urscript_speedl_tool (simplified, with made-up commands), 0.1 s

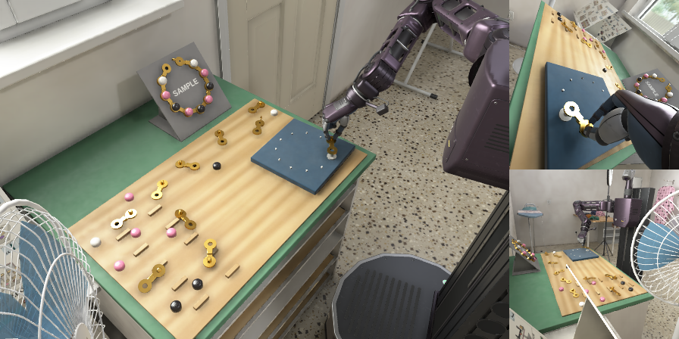R 211 732 848, -1 100 0, -99 -1 -14, 0, tips 13 32 104, 13 49 105, 5 38 53, -8 36 47, -18 35 43. Base. Camera 793, 0 71 70, 100 0 0

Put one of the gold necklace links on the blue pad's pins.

speedl(in_tool([0.000, 0.000, 0.000, 0.00, 0.00, 0.00]), a=5)
rq_move(255)
set_thumb([0.000, 0.000, 0.000])
set_index([0.000, 0.000, 0.000])
set_middle([0.000, 0.000, 0.000])
set_ring([0.000, 0.000, 0.000])
set_little([0.000, 0.000, 0.000])
set_base([0.000, 0.000, 0.00])
